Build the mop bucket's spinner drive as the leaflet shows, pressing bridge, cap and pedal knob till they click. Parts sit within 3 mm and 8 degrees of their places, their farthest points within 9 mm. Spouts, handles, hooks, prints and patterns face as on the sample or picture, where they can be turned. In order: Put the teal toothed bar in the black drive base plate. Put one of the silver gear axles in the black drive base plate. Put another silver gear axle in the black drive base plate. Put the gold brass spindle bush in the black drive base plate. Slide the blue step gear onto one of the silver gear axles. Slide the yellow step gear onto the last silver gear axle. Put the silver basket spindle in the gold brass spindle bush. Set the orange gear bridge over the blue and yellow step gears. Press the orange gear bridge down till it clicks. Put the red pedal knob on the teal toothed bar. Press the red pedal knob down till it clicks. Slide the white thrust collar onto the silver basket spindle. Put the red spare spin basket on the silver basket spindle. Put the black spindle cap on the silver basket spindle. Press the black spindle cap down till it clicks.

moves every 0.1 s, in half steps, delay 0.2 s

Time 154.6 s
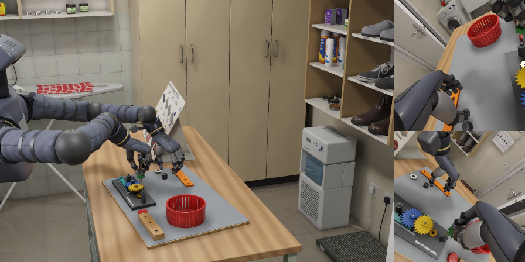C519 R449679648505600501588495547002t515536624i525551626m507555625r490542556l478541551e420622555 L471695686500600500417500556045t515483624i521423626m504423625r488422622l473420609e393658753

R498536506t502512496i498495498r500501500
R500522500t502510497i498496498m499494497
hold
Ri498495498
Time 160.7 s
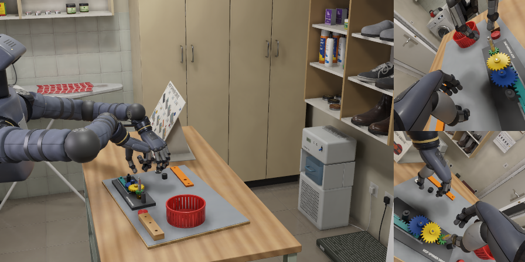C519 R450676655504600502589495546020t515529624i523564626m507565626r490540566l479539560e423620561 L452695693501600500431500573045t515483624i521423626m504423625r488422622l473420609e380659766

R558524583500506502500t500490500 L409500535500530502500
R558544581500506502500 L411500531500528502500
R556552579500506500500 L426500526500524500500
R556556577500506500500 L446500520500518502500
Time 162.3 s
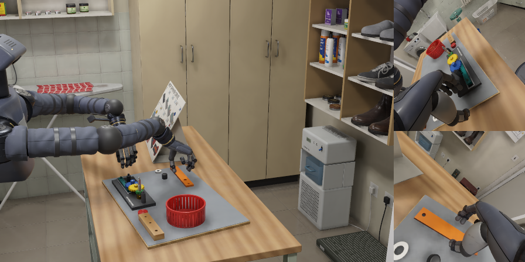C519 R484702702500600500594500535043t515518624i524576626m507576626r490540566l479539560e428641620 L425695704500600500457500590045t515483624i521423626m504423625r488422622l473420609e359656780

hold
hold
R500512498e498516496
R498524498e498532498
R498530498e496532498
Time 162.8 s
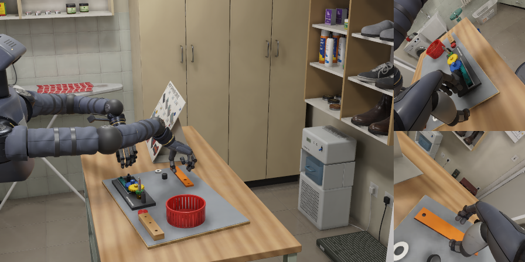C519 R484703702500600500593500535043t515518624i524576626m507576626r490540566l479539560e428643620 L425695704500600500457500590045t515483624i521423626m504423625r488422622l473420609e359656780

R500526498e496526500
R500516500
hold
R498504500500500502500
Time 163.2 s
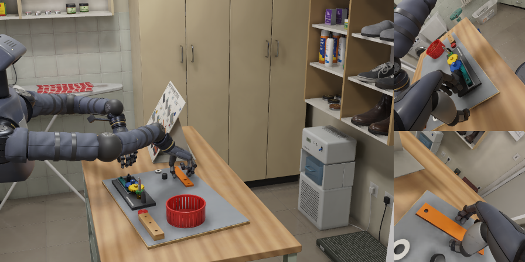C519 R484708702501600500594499535043t515518624i523576626m507576626r490540566l479539560e427648620 L425695704500600500457500590045t515483624i521423626m504423625r488422622l473420609e359656780

Rt500504500i500495500m500495500
Rt500505500i500494500 L500500500
Rt500505500i500493500m500494500
R498504500t500504500i500493499m500494500
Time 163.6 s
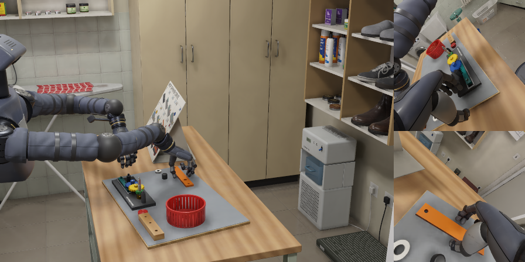C519 R484708702500600500594500535038t515521624i523575626m507572626r490540566l479539560e427648620 L425695704500600500457500590045t515483624i521423626m504423625r488422622l473420609e359656780

Rt500504500i500492499m500494500
Rt500504500i500492499m500494500
Rt500499500m500499500
Rt500503500i500499500m500497499
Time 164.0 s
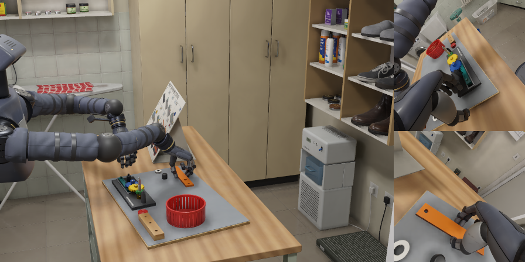C519 R484708702500600500594500535029t515524625i524568626m507568626r490540566l479539560e427648620 L425695704500600500457500590045t515483624i521423626m504423625r488422622l473420609e359656780

Rt501509498i500498499m499496498r500500498l500500498
Rt501514497i499497499m499494498r500500497
Ri499496499l501500497
Ri499494499m500493498r500500497
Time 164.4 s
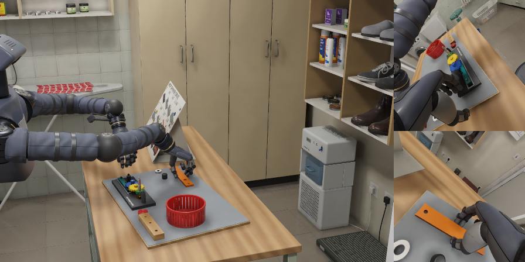C519 R484708702500600500594500535028t515524624i524567625m506567625r490540564l479539558e427648620 L424695704500600500457500590045t515483624i521423626m504423625r488422622l473420609e359656780

Rr500500497l501501497
hold
Rr500500497l500500498
R500500500l500500498
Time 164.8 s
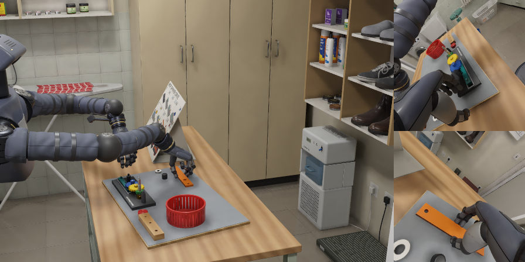C519 R484708702500600500594500535027t515524624i523567625m506567625r490540561l479540555e427648620 L424695704500600500457500590045t515483624i521423626m504423625r488422622l473420609e359656780

R498486498r500501497l500500498
R494470496
R481454481500498500500r500501498l500501498
R465446463
R448448446500498500500
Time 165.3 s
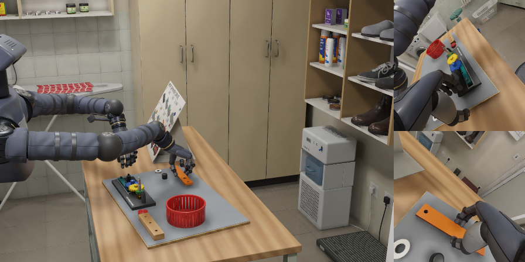C519 R483704702500600500593500536027t515524624i523567625m506567625r490541558l479540553e429645616 L425695704500600500457500590045t515483624i521423626m504423625r488422622l473420609e359656780

R437456435500498500500m500494498r500501499l500501499e515468409
R431460431500496500500
R431458431
R431458431500496502500r499501499
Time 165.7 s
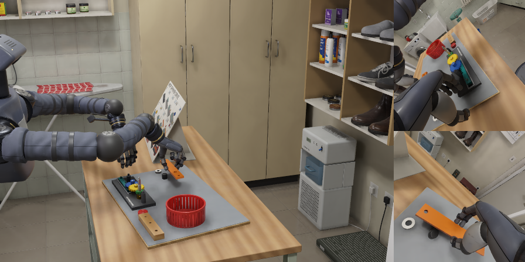C519 R469693688501600500593499538027t515524624i523567625m507567625r490542556l478542551e432639598 L425695704500600500457500590045t515483624i521423626m504423625r488422622l473420609e359656780

R431458431
R429458430498498502500e491474431
R431460433498496502500e487470433
R436472439
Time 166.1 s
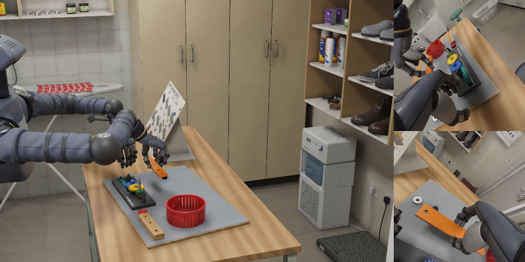C519 R456685675501600501592499539027t515524624i523567625m507567625r490542556l478542551e431635581 L425695704500600500457500590045t515483624i521423626m504423625r488422622l473420609e359656780

R446488446498498502500
R468506467
R487522487
R498520498
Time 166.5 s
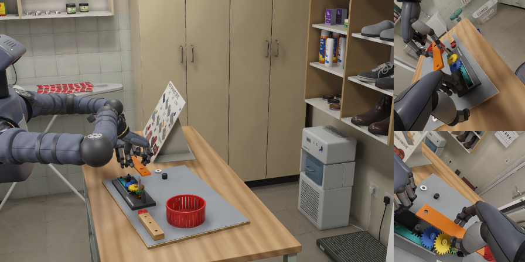C519 R444680662501600500591499541027t515524624i523567625m507567625r490543556l478542551e428633570 L425695704500600500457500590045t515483624i521423626m504423625r488422622l473420609e359656780

R500508500
hold
hold
hold
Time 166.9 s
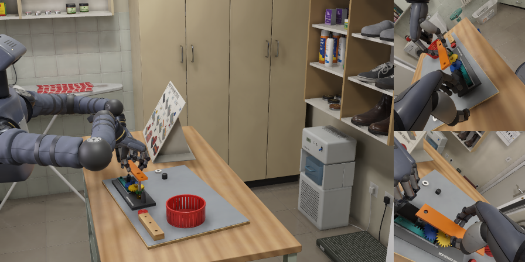C519 R443683662500600499591500541027t515524624i523567625m507567625r490543556l478542551e428634570 L425695704500600500457500590045t515483624i521423626m504423625r488422622l473420609e359656780

hold
R502506500502500502500
R502514498504498506500
R502520498
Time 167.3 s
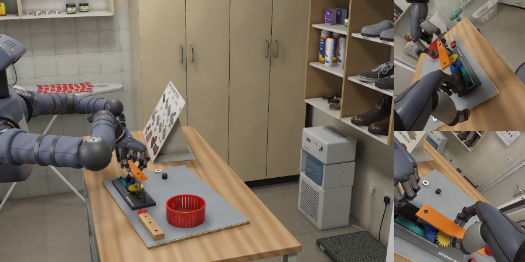C519 R443683662499600500591501541027t515524624i523567625m507567625r490543556l478542551e428634570 L425695704500600500457500590045t515483624i521423626m504423625r488422622l473420609e359656780

R500522500
R500524500
R500526500
R500526498
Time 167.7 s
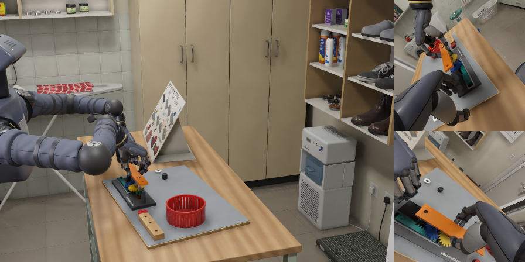C519 R443688661497600501591502542027t515524624i523567625m507567625r490543556l478542551e428638569 L425695704500600500457500590045t515483624i521423626m504423625r488422622l473420609e359656780

R502522498e500504502
R500514498
R500504500
hold
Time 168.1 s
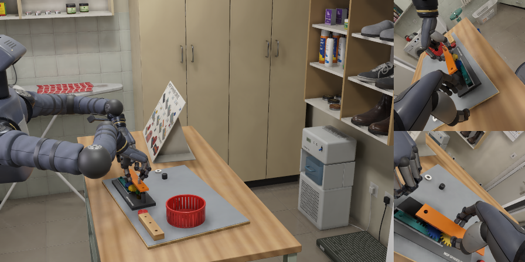C519 R444693661497600501591502542027t515524624i523567625m507567625r490543556l478542551e428639569 L425695704500600500457500590045t515483624i521423626m504423625r488422622l473420609e359657780

hold
hold
R498502500
R498506500
R498510500
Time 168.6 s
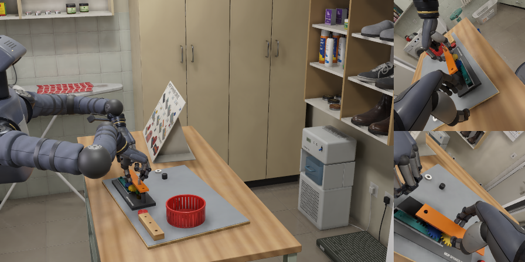C519 R443693661497600501591502542027t515524624i523567625m507567625r490543556l478542551e428639569 L425695704500600500457500590045t515483624i521423626m504423625r488422622l473420609e359657780

R500510500500502500500
hold
hold
hold
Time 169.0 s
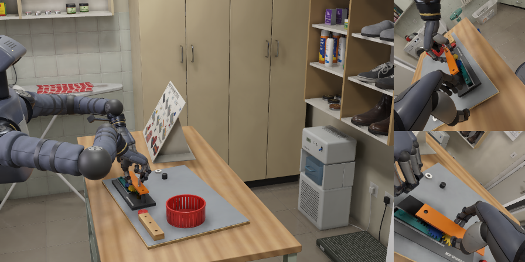C519 R444695661497600501591502541027t515524624i523567625m507567625r490543556l478542551e428640569 L425695704500600500457500590045t515483624i521423626m504423625r488422622l473420609e359657780

Rt501506499i500497499m500497499
Rt500499500i500499500m500499500
Rt500498500i500502500m500502500
Rt500498500i500503500m500503500
Rt500497500i500504500m500504500
Rt500496500i500506500m500506500r500499502l500499501
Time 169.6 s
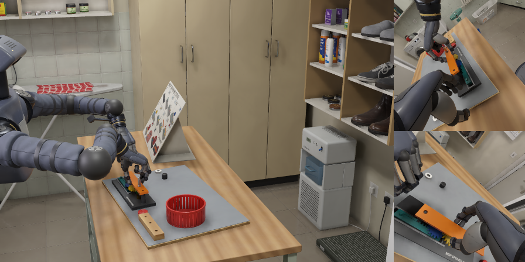C519 R444695661497600501591502541031t515522625i524568626m507568626r490543556l478542551e428640569 L425695704500600500457500590045t515483624i521423626m504423625r488422622l473420609e359657780

Rt500498500r500498506l501497503
Rr500499505l500499504
Rr500499503l500499503
Rr500500502l501500505
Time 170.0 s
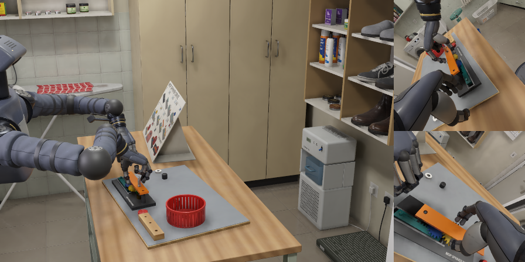C519 R444695661497600501591502541040t515519625i524574625m507574626r490541559l478540553e428640569 L425695704500600500457500590045t515483624i521423626m504423625r488422622l473420609e359657780

Rr500500502
Rr500500502l501500504
Rr500500502
Rr500500502
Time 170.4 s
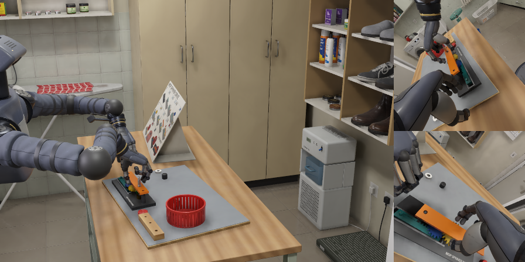C519 R444695661497600501591502541040t515519624i524574625m507574626r490541563l479539559e428640569 L425695704500600500457500590045t515483624i521423626m504423625r488422622l473420609e359657780

Rr500500502
R500496500
R500490500
R498486500498500498500r500500501
R494488500498500496500
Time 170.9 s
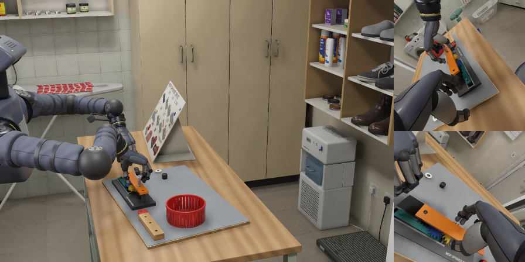C519 R444694661497600501591502541040t515519624i524574625m507574626r490541565l479540559e428640569 L425695704500600500457500590045t515483624i521423626m504423625r488422622l473420609e359657780

R494492502498500494500
hold
hold
hold
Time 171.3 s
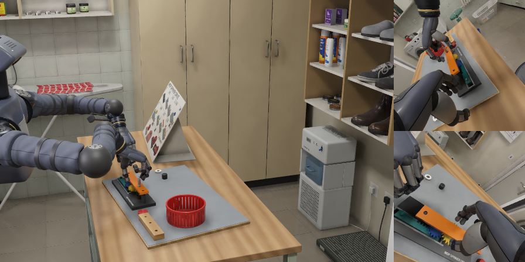C519 R443692661500600500591500541040t515519624i524574625m507574626r490541566l479540559e428639570 L425695704500600500457500590045t515483624i521423626m504423625r488422622l473420609e359657780

Rt500506500i500495500m500494500
hold
Ri500495500m500494500
Rt500505500i500494500m500494500
Rt500504500i500495500m500494500
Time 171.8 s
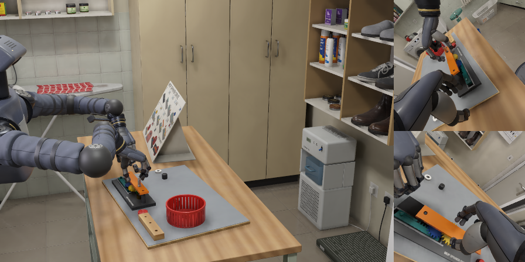C519 R443692661500600500591500541029t515525624i524569626m507569626r490541566l479540559e428639570 L425695704500600500457500590045t515483624i521423626m504423625r488422622l473420609e359657780

Rt500505500i500494500m500494500
Rt500505500i500494500m500494500
Rt500505500i500494500m500494500
Rt500505500i500494500m500494500
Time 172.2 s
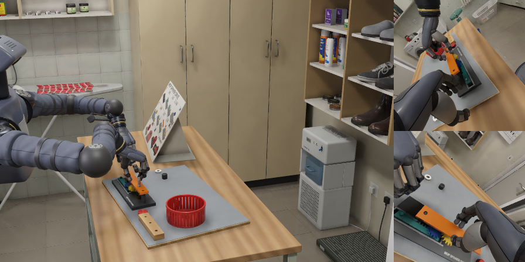C519 R443692661500600500591500541019t515529625i524563626m507562626r490541566l479540559e428639570 L425695704500600500457500590045t515483624i521423626m504423625r488422622l473420609e359657780

Rt500505500i500494500m500494500
Rt500505500i500494500m500494500
Rt500505500i500494500m500495500
Rt500505500i500495500
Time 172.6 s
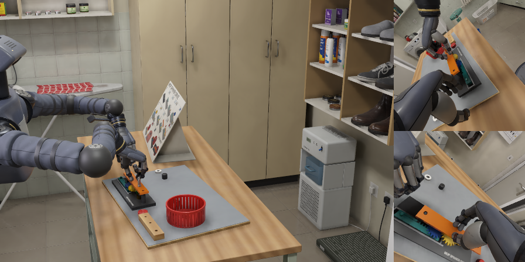C519 R443692661500600500591500541005t515535625i524556626m507555626r490541566l479540559e428639570 L425695704500600500457500590045t515483624i521423626m504423625r488422622l473420609e359657780

Rt500505499m500498499
Ri499497499m499498499
Rt500507498i499496498m499496498r500500499l500500499
Rr500500497l500500497
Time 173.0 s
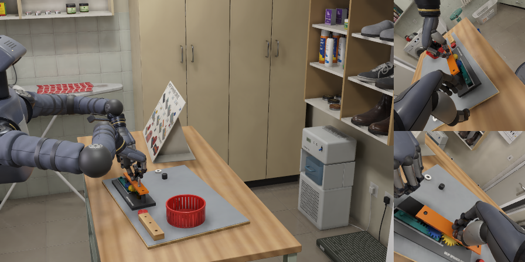C519 R443692661500600500591500541000t515540624i524551626m507551626r490541566l479540559e428639570 L425695704500600500457500590045t515483624i521423626m504423625r488422622l473420609e359657780

Rt501504499i500498499m500498499
Rr500500497
R498504500r500500497l500501498
R498510500t500503499r500501498
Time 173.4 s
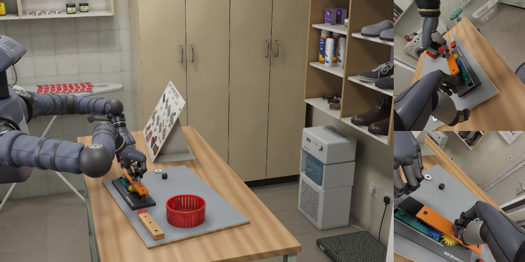C519 R443692661500600500591500541000t515541624i524550625m506550625r490540563l478540557e428639570 L425695704500600500457500590045t515483624i521423626m504423625r488422622l473420609e359657780

R500520500
R500526500
R500538498t501509497i498496499m500496498
R502548498t502513495i498494497m499494496r500501498l501500498
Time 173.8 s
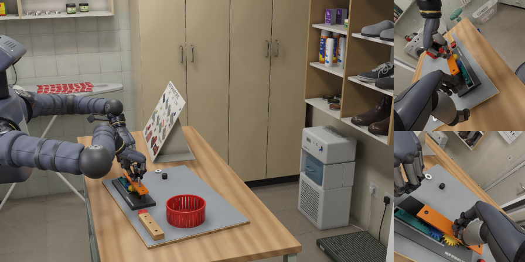C519 R443693661501600500591499541000t515541624i524550625m506550625r490541561l478541555e428640570 L424695704500600500457500590045t515483624i521423626m504423625r488422622l473420609e359657780

R502552496r500501497l501501498
Ri498494497m499494497
Rr500501497l500501498
hold
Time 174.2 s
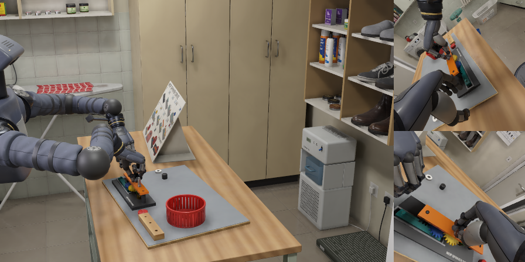C519 R442694661502600501591497541000t514543623i524549625m506550624r490542559l479541553e428641570 L423694703501600501457500590045t515483624i521423626m504423625r488422622l473420609e359657780

hold
R504540496
R504528496
R504510496
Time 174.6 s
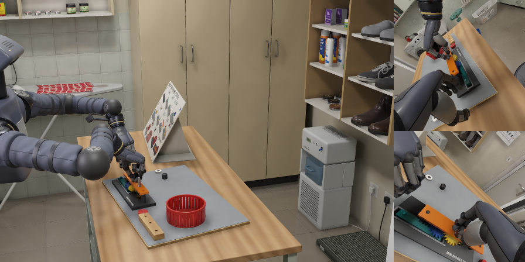C519 R442694662502600501591498542000t513543623i523549625m506550625r490543557l478542552e428641570 L424695703501600500457500590045t515483624i521423626m504423625r488422622l473420609e359657780

R504490496498500502500e500484498
R504478498r499501499l500500499
R500472500
Ri499494498
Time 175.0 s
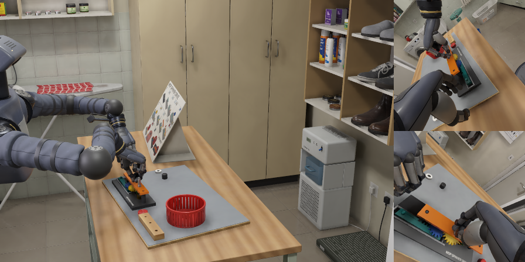C519 R443692661500600500591500542000t514543623i523549625m506550625r490543557l478542552e428639570 L425695704500600500457500590045t515483624i521423626m504423625r488422622l473420609e359656780

R498494500
R500500500
hold
hold
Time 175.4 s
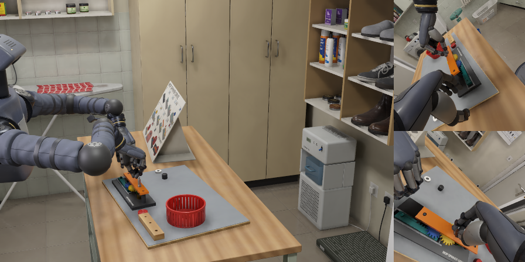C519 R443690661500600500591500541000t514543623i524549625m506550625r489543556l478542551e428638570 L425695704500600500457500590045t515483624i521423626m504423625r488422622l473420609e359656780

Rt501504499i499498499m500498499r500501498l500501499
Rt501502500i499499500m500499500r500499500l501500501
Rr500499502l501499502
R500498500t501502499i500499499r500498504l501498503 L502500500
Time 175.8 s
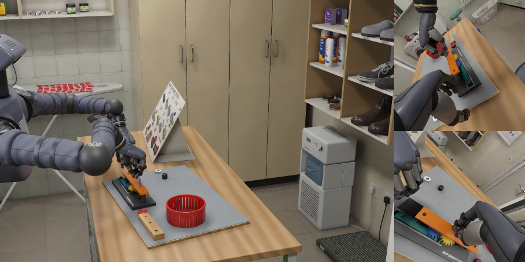C519 R443689661500600500591500541000t514542624i524549625m506550625r489544555l478542550e428638570 L425695704500600500457500590045t515483624i521423626m504423625r488422622l473420609e359656780

R500482500l501499503 L514500507500496500500
R500464496i500499499r500499503l501499503 L531500514500490500500
R503450484500498500500 L556500524500484500500
R511446467i500502500 L576500534500478500500
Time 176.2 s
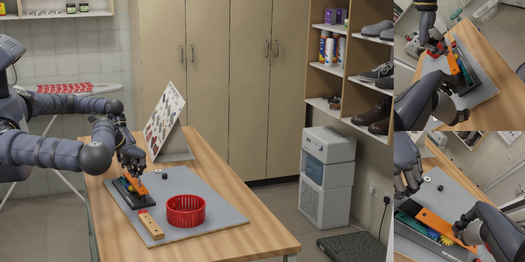C519 R443686661500600500591500542000t514540624i523547625m506550625r490542559l479540554e428636569 L428695705500600500454500589045t515483624i521423626m504423625r488422622l473420609e360656779

R519474437500496500500t501497500i503512503m501506500r500499502l500500501 L585500537500476500500
R525506412500492500500t501484501i502521502m501519501r500500502l500499502e457502408 L584500534500476500500e533496484
R526528402500492502500t501476501i502526502m500522500r500501503l500499504e446514400 L564500527500482498500
R526536402500492500500t500478500i500523499m500522500r500500502e439516405 L541498517500488498500
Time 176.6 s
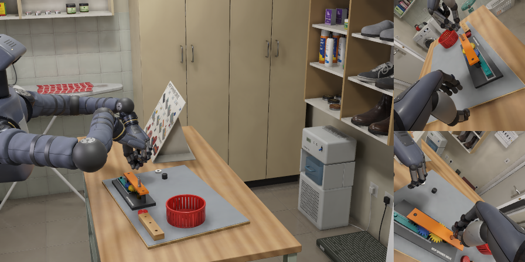C519 R446679651501600500590500544000t515539624i524551626m506553625r490541561l479540556e422633556 L443695712499600500441500581045t515483624i521423626m504423625r488422622l473420609e367657776

R523544409500492500500t500488499i499514498r500500502 L519500509
R520548419500494500500
R516556443500496500500t500499500r500500501
R511558467500496500500r500499501
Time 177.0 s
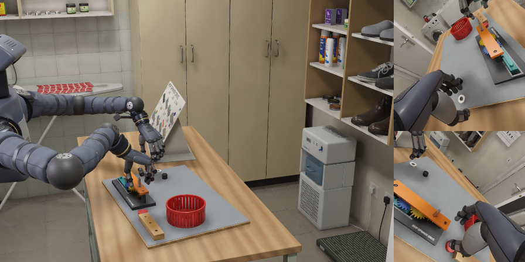C519 R451688631500600500587500549046t515516624i524577626m506577625r490541564l478539559e409637538 L451695715500600499435500576045t515483624i521423626m504423625r488422622l473420609e369656775

R505554486
R500542494r500499501 L500500502500498500500
R498524500
hold
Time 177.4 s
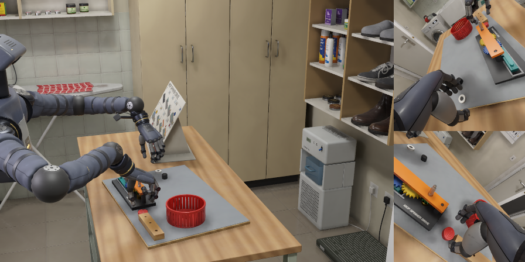C519 R453699624500600500586500551048t515515624i524578625m506578625r490540565l478539559e406642535 L451695715500600500435500576045t515483624i521423626m504423625r488422622l473420609e369656775

hold
hold
hold
R500512500
R500524500
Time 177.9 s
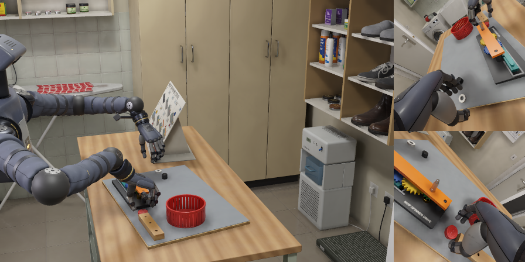C519 R453701624500600500586500551048t515515624i524578625m506578625r490540566l478539559e406642535 L451695715500600500435500576045t515483624i521423626m504423625r488422622l473420609e369656775

R500530500
R502526500
R500516500
hold
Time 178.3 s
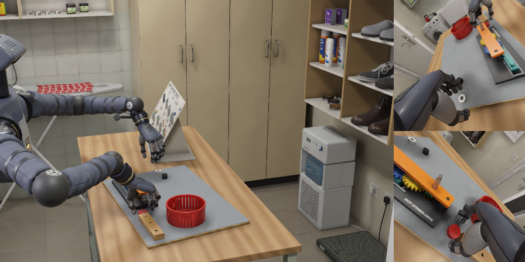C519 R453706624500600500586500551048t515515624i524578625m506578625r490540566l478539559e406645536 L451695715500600500435500576045t515483624i521423626m504423625r488422622l473420609e369656775

hold
Rt500504500i500496500m500495500
R500500500t500505500i500495500
Rt500505500i500495500m500495500
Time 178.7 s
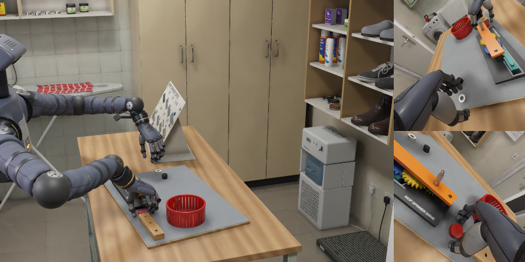C519 R453708624500600500586500551046t515516624i524578625m506577625r490540566l478539559e406645536 L451695715500600500435500576045t515483624i521423626m504423625r488422622l473420609e369656775

Rt500505500i500495500m500495500
Rt500504500i500495500m500495500
Rt500504500i500495500m500495500
Rt500504500i500495500m500495500
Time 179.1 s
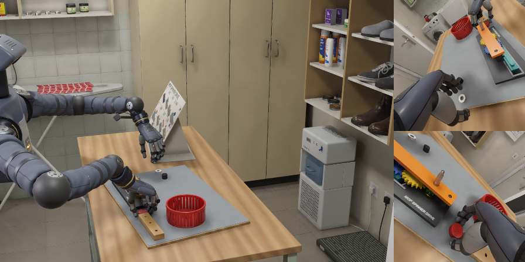C519 R453708624500600500586500551032t515522625i524570625m506569626r490540566l478539559e406645536 L451695715500600500435500576045t515483624i521423626m504423625r488422622l473420609e369656775

Rt500505500i500495500m500494500
Rt500501500i500499500m500499500
Rt500507498i499498499m500498498
Rt501513497i499496499m500496498r500500497l501500498
Rt501516496i499493498m500493497
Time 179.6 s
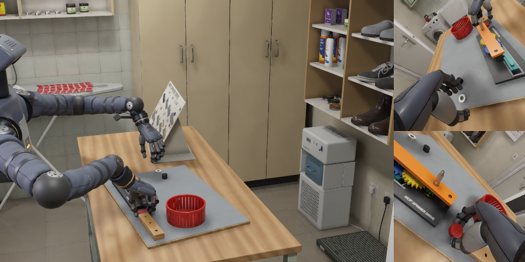C519 R453707624500600500586500551029t515523625i524568626m506567626r490540566l478539559e406645536 L451695715500600500435500576045t515483624i521423626m504423625r488422622l473420609e369656775

Rr500500497l501501497
Ri499492498m499492497r500500497
Rl501500498
Rr500500497l500500498
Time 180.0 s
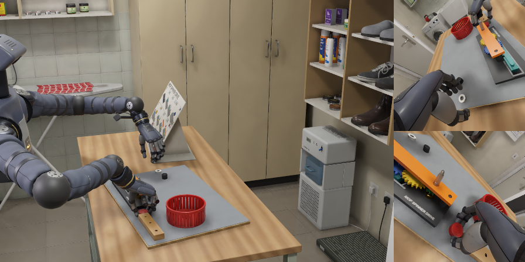C519 R453708624500600500586500551027t515525624i524567625m507567625r490540563l479540557e406645536 L451695715500600500435500576045t515483624i521423626m504423625r488422622l473420609e369656775

hold
R500498500r500501497l500500498
R500482500e500488498
R500464500r500501498l500501498e502478500
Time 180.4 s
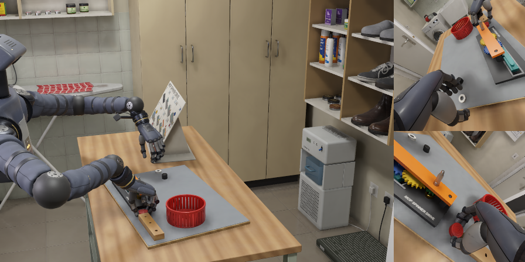C519 R453708624500600500586500551027t515525624i524567625m506567625r490540560l479540554e406645536 L451695715500600500435500576045t515483624i521423626m504423625r488422622l473420609e369656775

R500446502
R498436506
R493432514r500501499l500501499
R490436521
